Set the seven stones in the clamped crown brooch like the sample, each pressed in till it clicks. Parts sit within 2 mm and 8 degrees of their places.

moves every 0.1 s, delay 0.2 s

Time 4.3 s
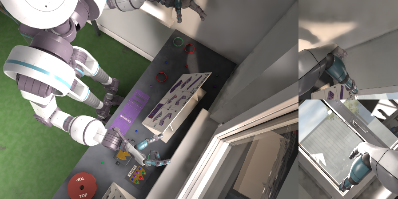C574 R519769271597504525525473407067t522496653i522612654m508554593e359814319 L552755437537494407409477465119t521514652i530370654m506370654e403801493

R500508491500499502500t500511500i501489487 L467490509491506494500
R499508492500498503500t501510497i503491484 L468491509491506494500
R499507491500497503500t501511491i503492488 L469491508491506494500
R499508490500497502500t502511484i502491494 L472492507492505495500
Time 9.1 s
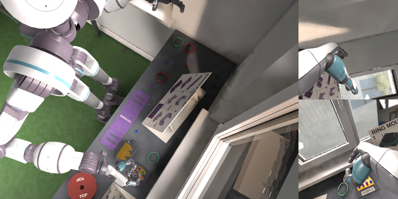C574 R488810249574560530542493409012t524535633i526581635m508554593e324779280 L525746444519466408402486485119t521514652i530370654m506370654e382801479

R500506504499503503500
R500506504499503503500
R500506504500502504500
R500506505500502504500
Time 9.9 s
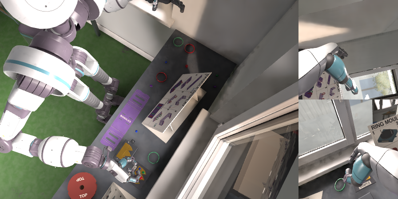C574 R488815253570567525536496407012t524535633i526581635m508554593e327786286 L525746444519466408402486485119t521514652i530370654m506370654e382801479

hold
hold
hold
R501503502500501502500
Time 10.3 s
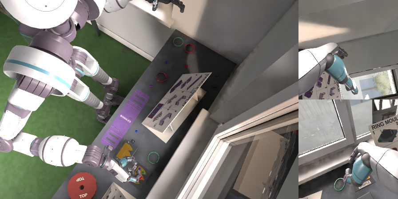C574 R488815253570567524537496407012t524535633i526581635m508554593e327786286 L525746444519466408402486485119t521514652i530370654m506370654e382801479

R501505505500502503500
R501506506500502503500e504505503
R501506506500501504500e504504501
R501505505500501504500e505504500
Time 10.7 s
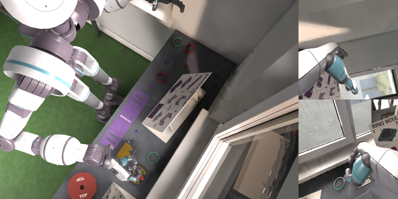C574 R488817254568569523535497406012t524535633i526581635m508554593e328787288 L525746444519466408402486485119t521514652i530370654m506370654e382801479

R501505505500501504500
R500507504500501504500
R499505503499501504500
R498505502499500504500
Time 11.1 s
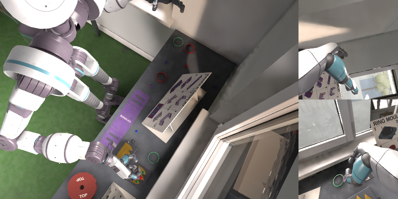C574 R488820256564573522533499406012t524535633i526581635m508554593e330789288 L525746444519466408402486485119t521514652i530370654m506370654e381801479

R498505501500500504500
hold
hold
R500500500500500501500
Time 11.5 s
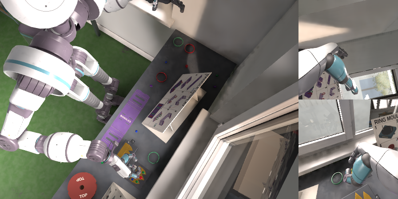C574 R487822257561576521533500406012t524535633i526581635m508554593e331790288 L525746444519466408402486485119t521514652i530370654m506370654e382801479

hold
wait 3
Lm500501500
Li497500500m500518500
Li494500500m501556481
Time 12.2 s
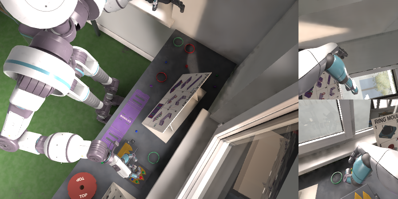C574 R487822257560577521533500406012t524535633i526581635m508554593e331790287 L525746444519466408402486485119t521514652i530370654m506370654e382801479

Li493500499m502566457
Li495500499m502551443
Lm502522458
hold
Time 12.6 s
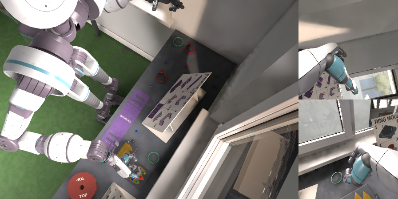C574 R487822257560577521533500406012t524535633i526581635m508554593e331790287 L525746444519466408402486485088t521514652i523371653m507439614e381801479

Lm500501494
Lm500500498
hold
hold
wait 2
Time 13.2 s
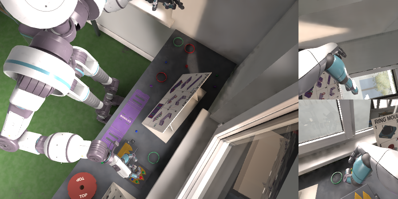C574 R487822257560577521533500406012t524535633i526581635m508554593e331790287 L525746444519466408402486485085t521514652i522371653m508445593e382801479

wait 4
R499501500 Li499502501
R490503500500499501500 Lt500496501i499511502
R479505500501498502500 Lt500493501i500515502
R467506499502496502500 Lt500490501i500515501
R459506500503494503500e460455487 Lt500490501i500511500
R453507501503493504500e459445483 Lt500490500i500510500
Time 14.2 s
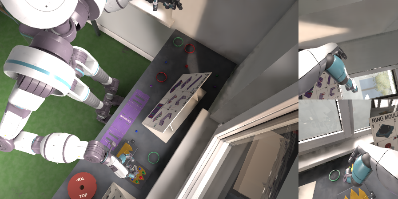C574 R481823257558578523535502406012t524535633i526581635m508554593e327786287 L525746444519466408402486485073t522508653i522384655m508445593e382801479

R452508503504493504500 Lt500489500i500510494
R451510505503494504500 Lt500489500i501510489
R451511508502495504500 Lt500491499i502510484
R452512510500496504500e470456509 Lt500490493i503509486
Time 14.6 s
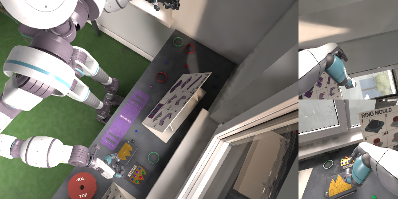C574 R461826258552579532543508410012t524535633i526581635m508554593e311766282 L525746444519466408402486485053t522495653i522399652m508445593e381801479

R452514511499497504500 Lt501489486i502509492
R453516510497499505500 Lt502489482i501509497
R454519509495501505500 Lt502491486i501506499
R459521507492503505500 Lt501492493i501506500
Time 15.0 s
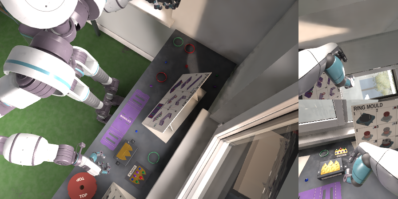C574 R438833262544583533547510412012t524535633i526581635m508554593e296745289 L525746444519466408402486485030t523479640i525412636m508445593e381801479

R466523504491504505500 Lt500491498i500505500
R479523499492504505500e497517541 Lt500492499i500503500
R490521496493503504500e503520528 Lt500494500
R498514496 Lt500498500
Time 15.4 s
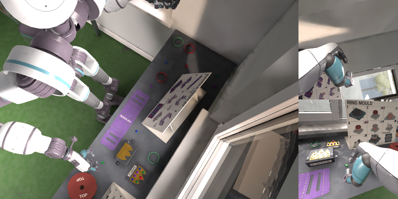C574 R424841263540589522543503410012t524535633i526581635m508554593e291746306 L524746445519466408402486485018t524470634i526418636m508446593e382801479

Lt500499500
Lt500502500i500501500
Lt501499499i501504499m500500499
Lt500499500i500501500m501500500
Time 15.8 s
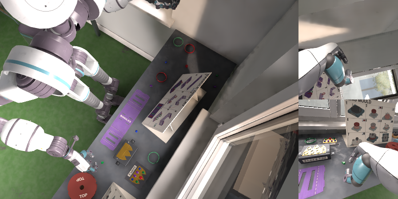C574 R423846262539591518541500409012t524535633i526581635m508554593e292751313 L525746444519466408402486485014t524466633i526419635m508446593e381801479

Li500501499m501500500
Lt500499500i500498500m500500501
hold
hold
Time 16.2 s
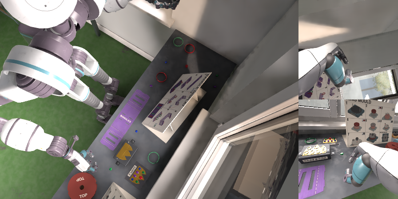C574 R423846262538591518541500409012t524535633i526581635m508554593e292751313 L525746444519466408402486485012t524465633i526420635m509446593e382801479

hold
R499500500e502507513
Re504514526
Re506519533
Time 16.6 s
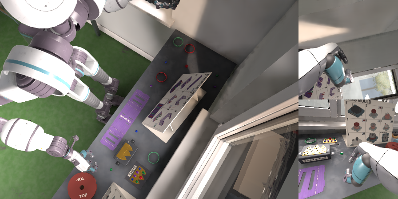C574 R423846262538591518541500409012t524535633i526581635m508554593e292752315 L525746444519466408402486485012t524464633i526419635m509446593e381801479

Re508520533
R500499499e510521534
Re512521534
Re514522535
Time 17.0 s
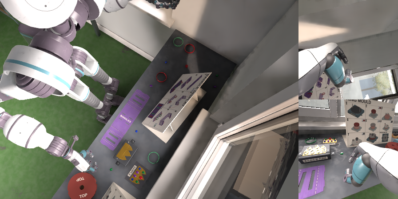C574 R423846262538591518541500409012t524535633i526581635m508554593e294758325 L525746444519466408402486485012t524464633i526419635m509446593e382801479

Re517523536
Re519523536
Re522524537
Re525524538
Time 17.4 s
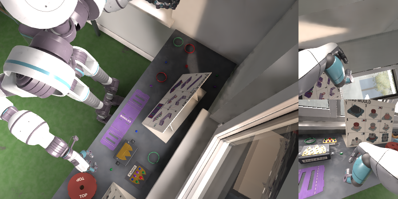C574 R423846262539591518541500409012t524535633i526581635m508554593e299767340 L525747444519466408402486485012t524464633i526419635m509446593e382801479

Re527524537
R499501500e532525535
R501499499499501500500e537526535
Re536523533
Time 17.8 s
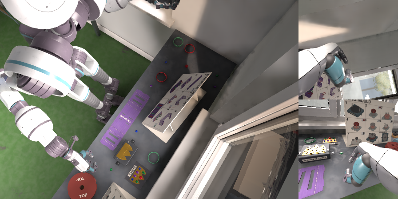C574 R423845262539590518542500409012t524535633i526581635m508554593e309777355 L525746444519466408402486485012t524464633i526419635m509446593e381801480

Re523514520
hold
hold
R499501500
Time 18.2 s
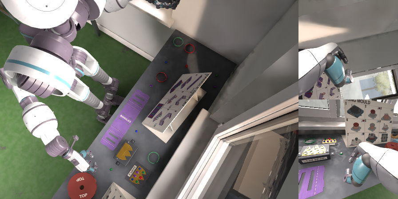C574 R423846262539591517541499409012t524535633i526581635m508554593e322786367 L525746445519466408402486485012t524464633i526419635m509446593e382801479

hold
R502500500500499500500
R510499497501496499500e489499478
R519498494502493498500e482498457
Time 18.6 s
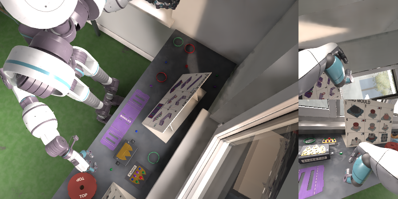C574 R423846262539591517541500409012t524535633i526581635m508554593e322786367 L525746444519466408402486485012t524464633i526419635m509446593e381801479

R526495488502490497500
R528492482503488496500
R525494475503486495500
R520498470503486495500
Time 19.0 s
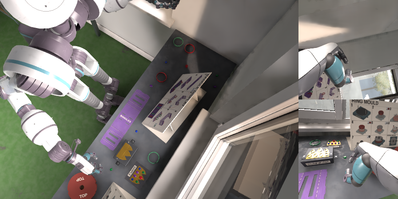C574 R433844258539589525553500415012t524535633i526581635m508554593e316786346 L524746444519466408402486485012t524464633i526419635m509446593e382801479

R514506470504486496500
R509513475504487496500
R505513483503489496500
R502510491502492497500
